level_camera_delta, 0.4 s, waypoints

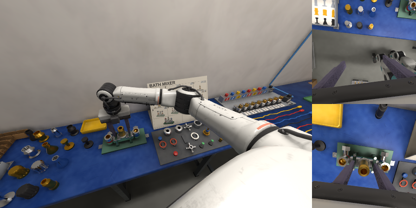R -187 483 336, 0 100 0, 96 0 27, 64. L -436 264 -48, 0 100 0, 87 0 50, 128. Base. Head -30 40. Camera 576, 0 64 77, 100 0 0

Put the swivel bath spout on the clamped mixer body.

R510442502498500500500 L500500500 B499500500 E501500
